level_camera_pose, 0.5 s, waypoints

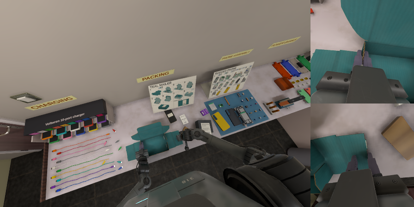R 218 975 51, -7 100 -2, 96 8 28, 31. L -120 956 -4, -18 59 79, 97 -1 23, 6. Base. Head -20 69. Camera 1848, 0 93 36, 100 0 0
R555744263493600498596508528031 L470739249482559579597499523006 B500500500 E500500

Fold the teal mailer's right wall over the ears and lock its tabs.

R545729260492600498596509528030 L470741249482558580597500523000
